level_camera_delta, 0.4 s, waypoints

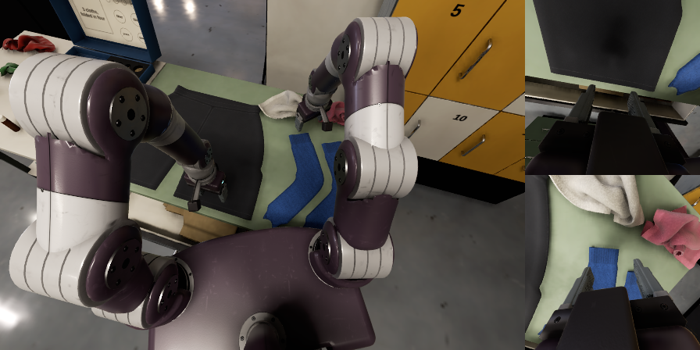R 162 638 551, 2 97 24, 88 -13 45, 74. L -149 648 282, 0 100 1, 95 0 -30, 61. Base. Head -10 62. Camera 874, 0 88 47, 100 0 0

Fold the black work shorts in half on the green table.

R409520545507524510492 L553514488500500499500 B500500500
